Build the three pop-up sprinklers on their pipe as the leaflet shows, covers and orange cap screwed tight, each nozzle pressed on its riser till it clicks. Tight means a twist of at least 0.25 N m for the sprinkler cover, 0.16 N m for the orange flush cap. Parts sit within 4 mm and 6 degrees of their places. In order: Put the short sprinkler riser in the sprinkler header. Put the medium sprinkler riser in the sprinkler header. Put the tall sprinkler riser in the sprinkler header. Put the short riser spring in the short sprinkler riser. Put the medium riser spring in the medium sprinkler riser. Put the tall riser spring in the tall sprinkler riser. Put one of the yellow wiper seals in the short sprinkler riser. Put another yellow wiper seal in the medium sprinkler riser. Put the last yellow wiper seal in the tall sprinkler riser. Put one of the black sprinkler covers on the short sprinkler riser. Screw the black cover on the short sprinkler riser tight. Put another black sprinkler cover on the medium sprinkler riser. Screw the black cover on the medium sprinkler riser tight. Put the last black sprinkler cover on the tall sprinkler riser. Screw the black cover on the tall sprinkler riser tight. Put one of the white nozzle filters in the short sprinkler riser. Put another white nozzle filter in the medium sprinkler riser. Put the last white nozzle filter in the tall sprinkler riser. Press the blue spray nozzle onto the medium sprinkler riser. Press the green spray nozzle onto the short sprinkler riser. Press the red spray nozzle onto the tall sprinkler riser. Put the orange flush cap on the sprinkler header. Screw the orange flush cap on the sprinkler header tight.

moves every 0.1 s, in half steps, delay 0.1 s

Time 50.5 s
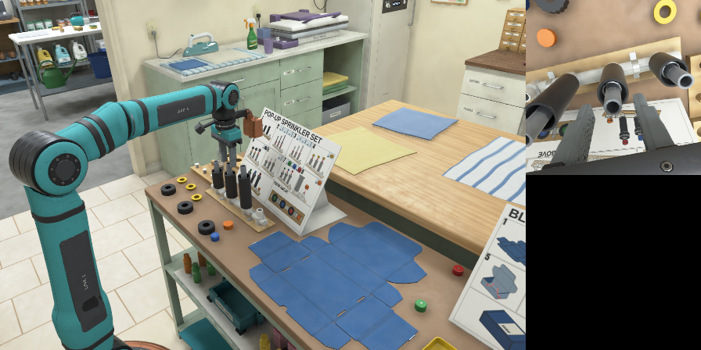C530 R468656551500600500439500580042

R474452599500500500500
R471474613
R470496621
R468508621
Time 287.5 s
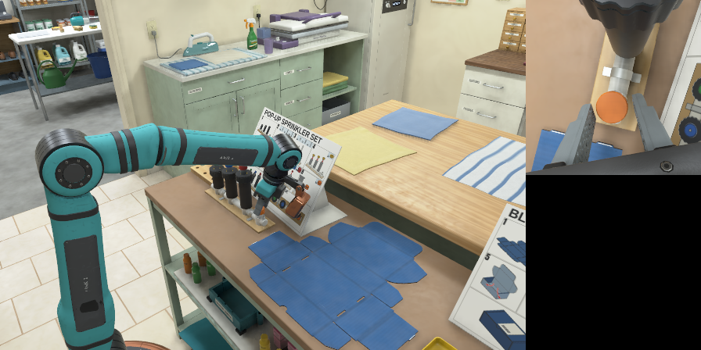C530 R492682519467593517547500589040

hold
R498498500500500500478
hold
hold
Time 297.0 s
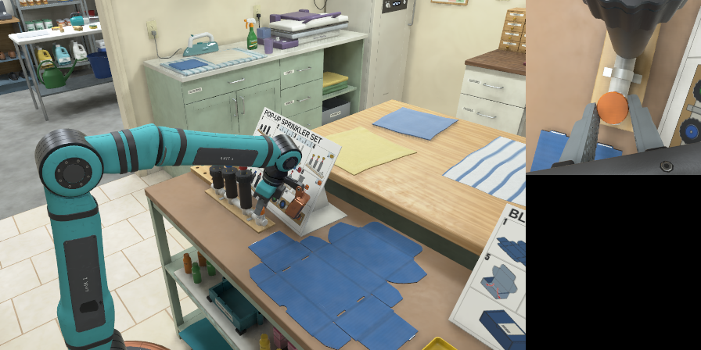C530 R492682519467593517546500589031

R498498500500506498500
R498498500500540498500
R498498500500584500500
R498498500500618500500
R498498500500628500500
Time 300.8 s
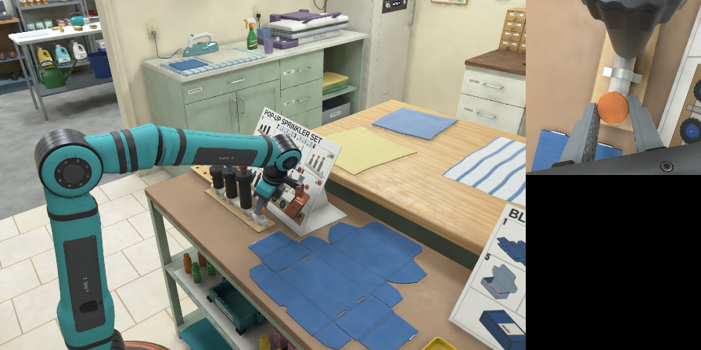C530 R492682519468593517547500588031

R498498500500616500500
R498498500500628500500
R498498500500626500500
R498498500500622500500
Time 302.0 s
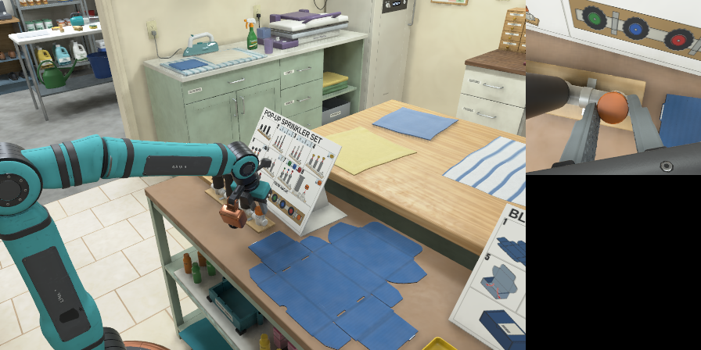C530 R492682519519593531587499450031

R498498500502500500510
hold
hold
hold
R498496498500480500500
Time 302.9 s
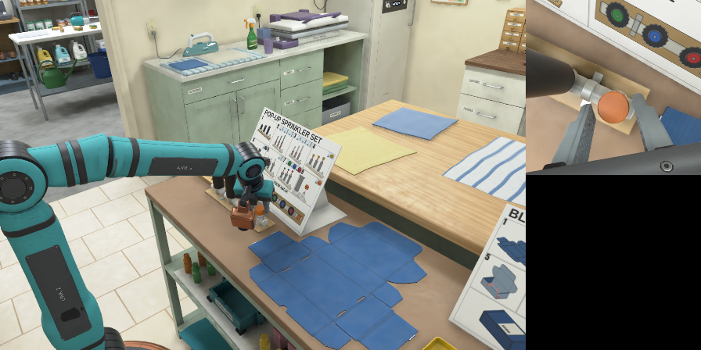C530 R492682519508593536598499481041

R498498500500380500500
R498498500500376500500
R498498498500372500500
R498498498500372500500
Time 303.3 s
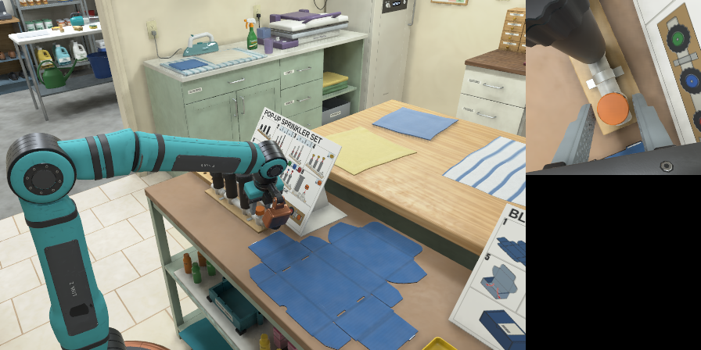C530 R492682519482593531586500552041

R498498498500402502500
R498498500500446502500
R498496498500482500500
hold
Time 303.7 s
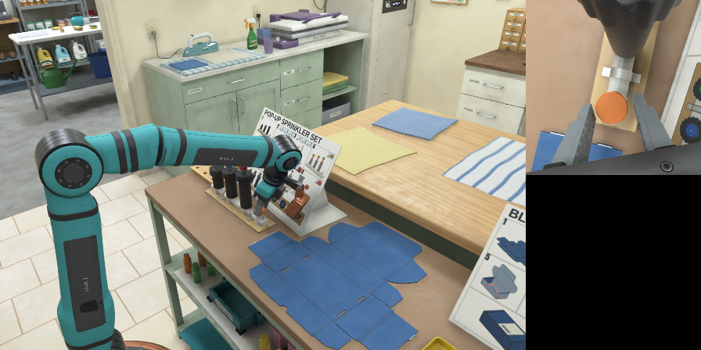C530 R492682519467593517547500588041

hold
R498498500500500500477
hold
hold
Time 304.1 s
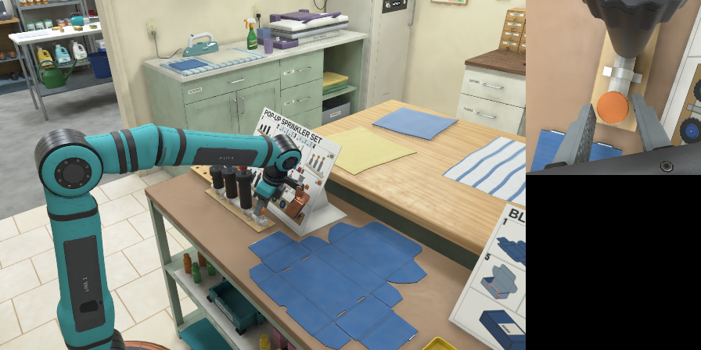C530 R492682519468593517546500589031

hold
R498498500500502500500
R496498500500532500500
R496498500500576500500
R496498500500614500500
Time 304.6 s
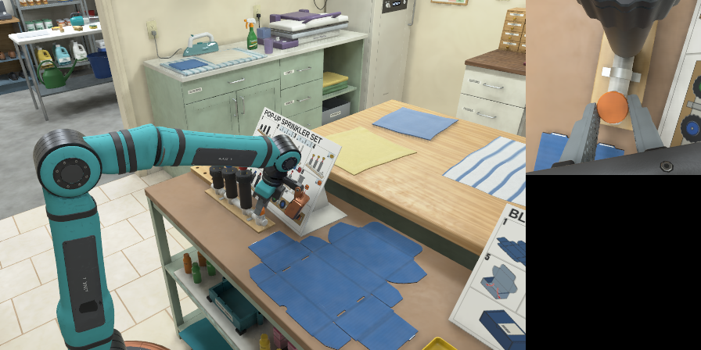C530 R492682519470593520555500584031

R498498500500628500500
R498498500500626502500
R498498500500622502500
R498498500500616502500
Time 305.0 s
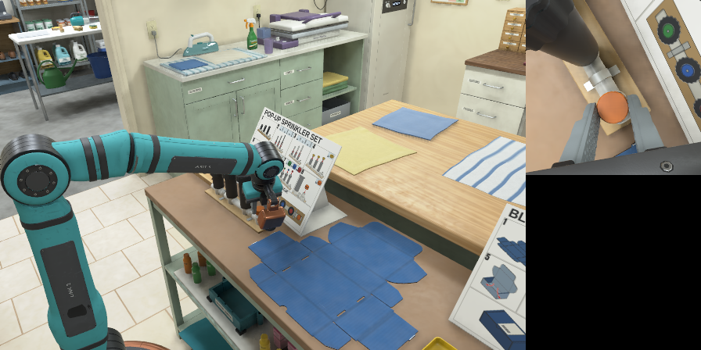C530 R492682519492593536597499523031

R498498500502608502500
R498498502502598502500
R498498502502570502500
R498498502502538500500
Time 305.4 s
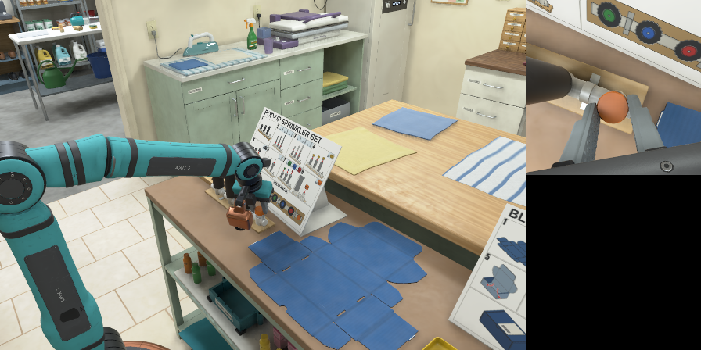C530 R492682519516593533591499459031

hold
hold
hold
R498498498500500500500
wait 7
R498498498500500500510
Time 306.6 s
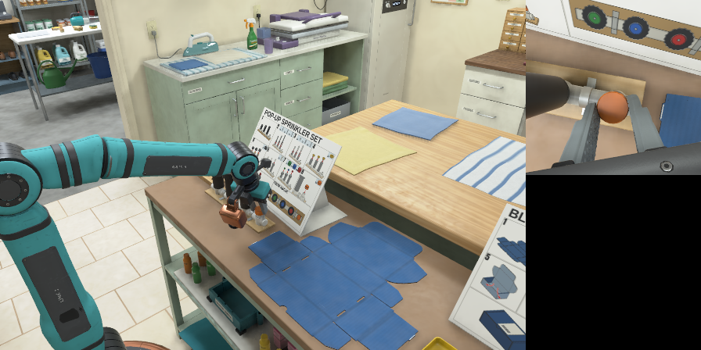C530 R492682519519593531587499450031

R498498498500500500509
hold
hold
R498496500500496500500
R498496500502472500500
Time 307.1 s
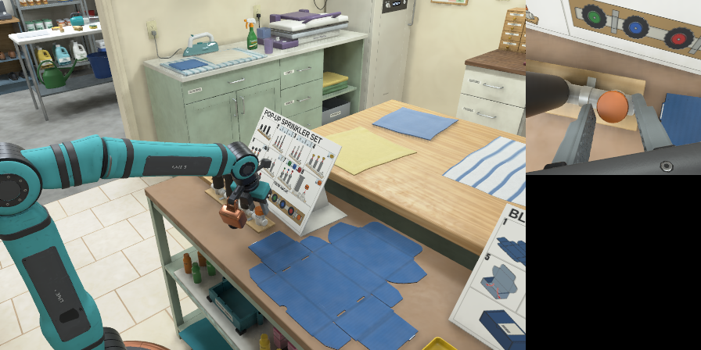C530 R492682519519593531587499450040

R498498502502442502500
R500500500500418502500
R500500500500402500500
R500498500500392500500
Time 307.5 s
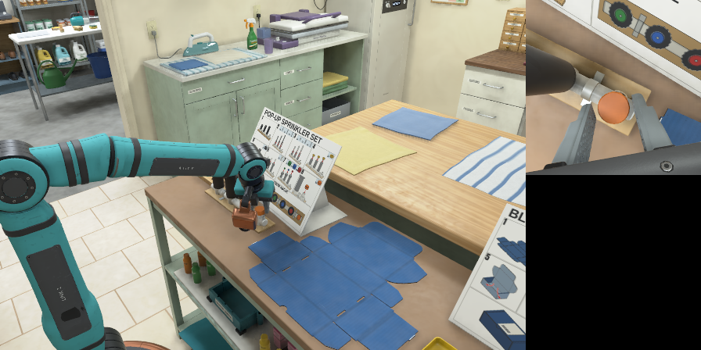C530 R492683519506593536599500483040

R498496500500382500500
R498498500500378500500
R498500498500374500500
R498498498500378500500
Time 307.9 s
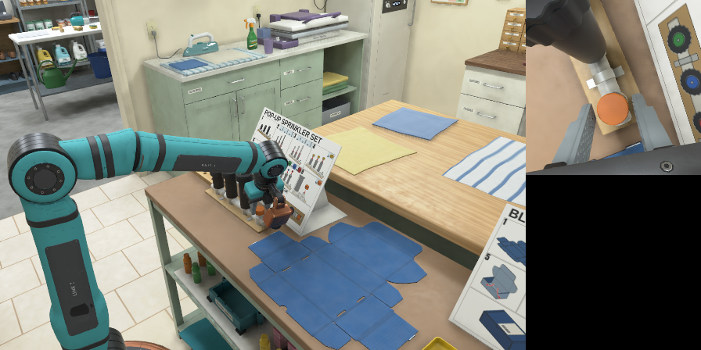C530 R492682519484593532590500544040

R498498498500412500500
hold
R496496498
hold
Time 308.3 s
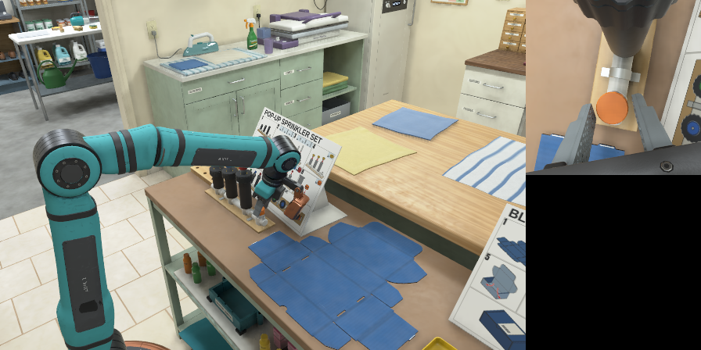C530 R492683519469593518551500586040

hold
R498498500500500500478
hold
hold
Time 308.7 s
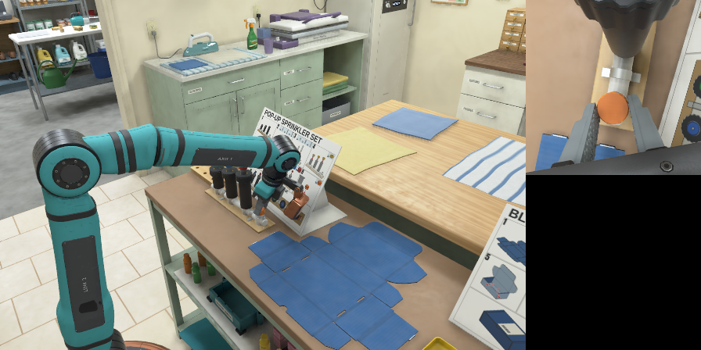C530 R492682519469593519551500586031

hold
R498498500500504500500
R498498500500534500500
R498498500500570500500
R498498500500598500500
R498498500500606500500
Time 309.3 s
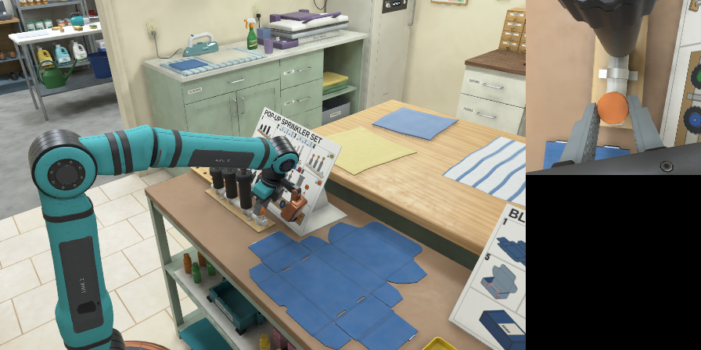C530 R492682519473593524565500576031

R498498500500608500500
R498498500500606500500
R498498500500584502500
R498498500502560502500
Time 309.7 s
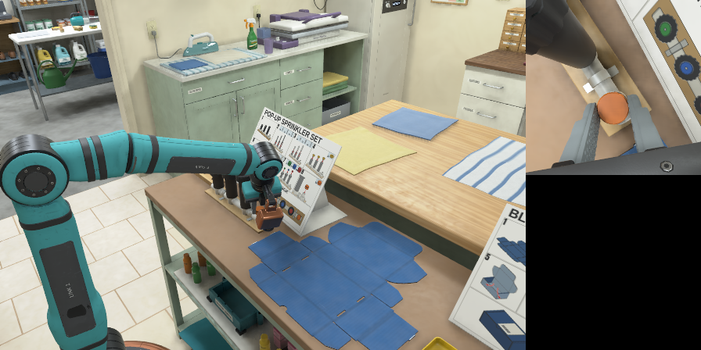C530 R492682519493593536598499520031

R498498498502540502500
R498498498500534500500
R498498498500524500500
hold
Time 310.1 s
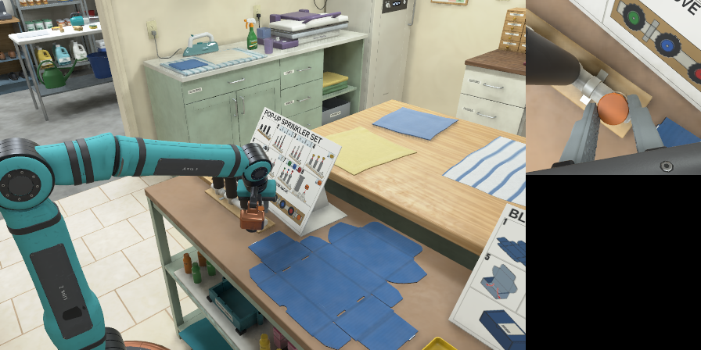C530 R492683519504593537599500489031

hold
hold
R498498498500502500514
hold
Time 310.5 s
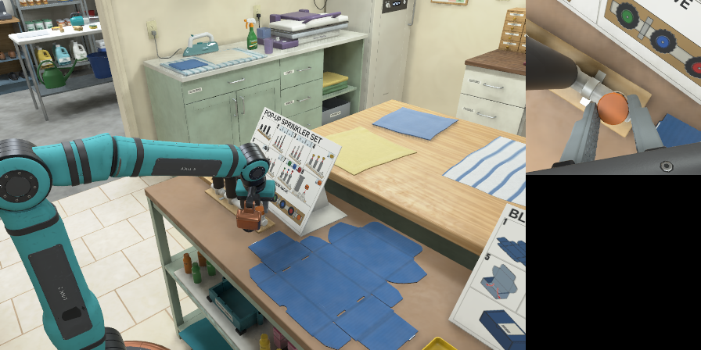C530 R492683519506593536599500484030

hold
hold
R498488500
R498472500
R498450498498490500500
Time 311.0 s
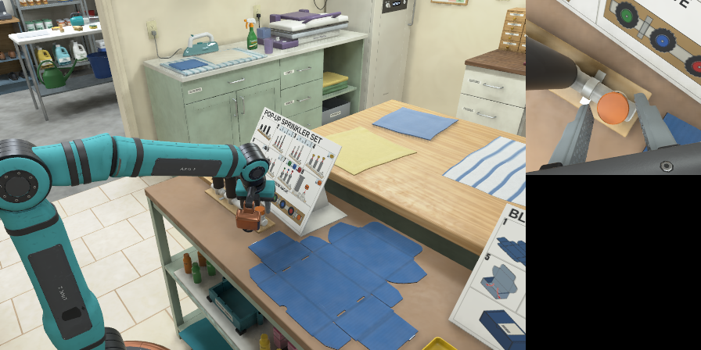C530 R492682519506593536599500483044

R494428499496470500500
R492410497492446501500
R488398497488424499500
R484394497486408497500
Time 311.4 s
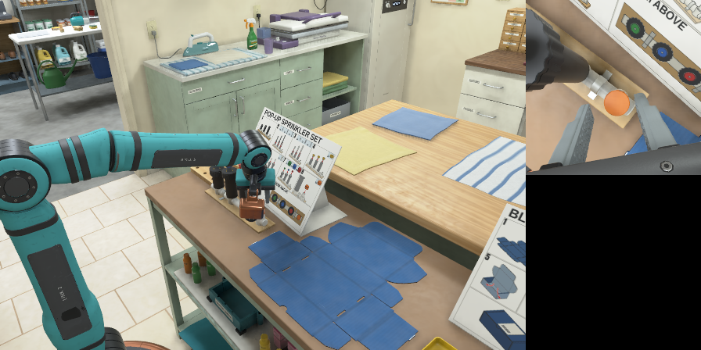C530 R491671519501594535600500498044

R480398498486400495500
R478404498485398493500
R476408498487398491500
R472412500487398489500
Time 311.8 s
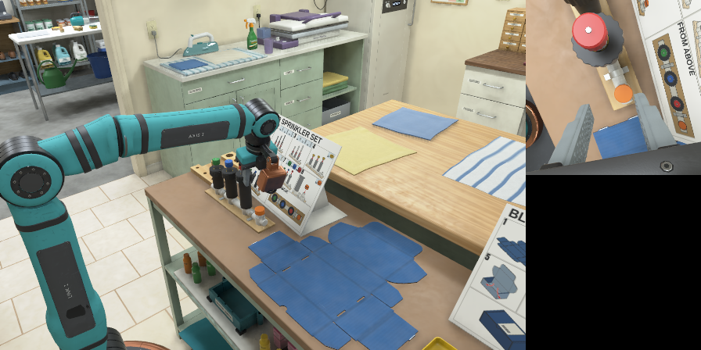C530 R489654519487597522585499553044

R470416501489398487500
R464418503493398487500
R460420505495398486500
R453422510497400486500
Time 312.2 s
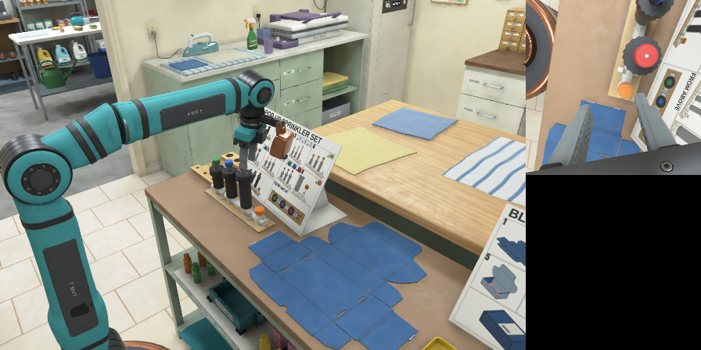C530 R484639519486599506536500593044

R443424515501400484500
R431430518503404484500
R419440521505410486500
R422458523505426490500
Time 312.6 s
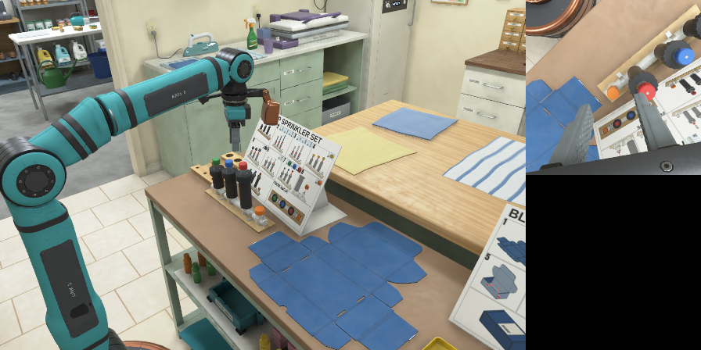C530 R475625521494600499475500597044

R437484519503446494500
R461502511504468498500
R480506506502486500500
hold
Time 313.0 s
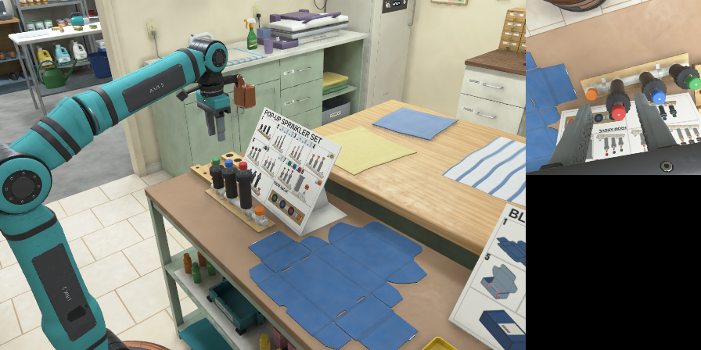C530 R463621525500600500441501581044

hold
hold
hold
hold
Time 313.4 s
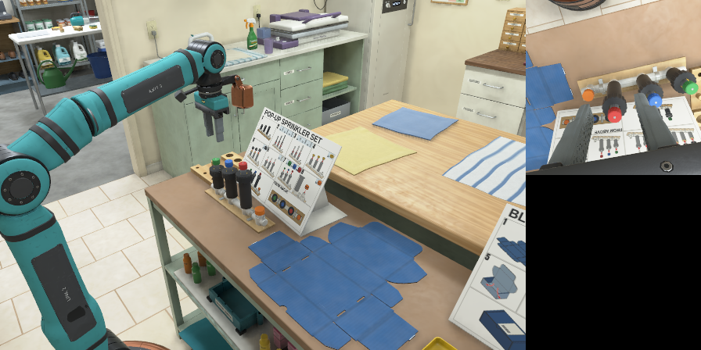C530 R462621525500600500440500580044

hold
hold
hold
hold
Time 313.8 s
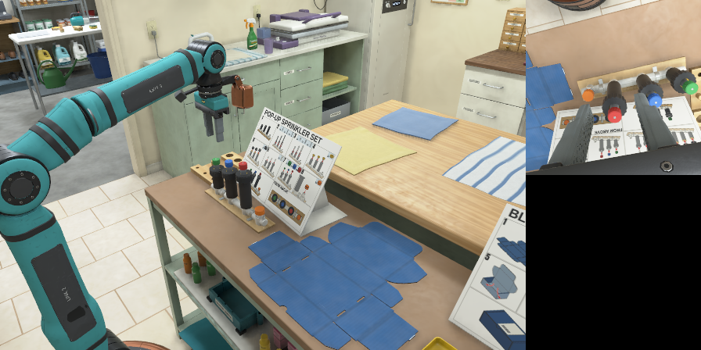C530 R462621525500600500440500580044

hold
hold
hold
hold
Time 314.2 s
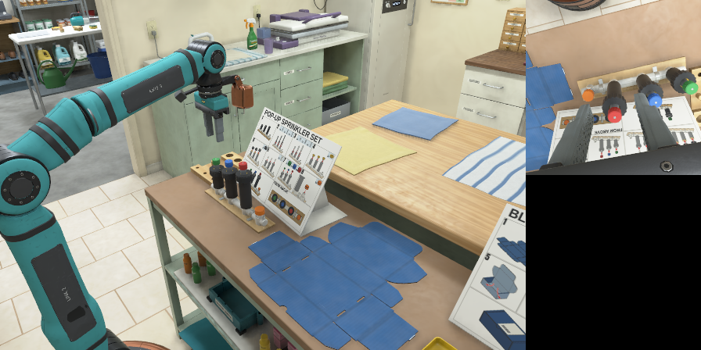C530 R462621525500600500440500580044

done
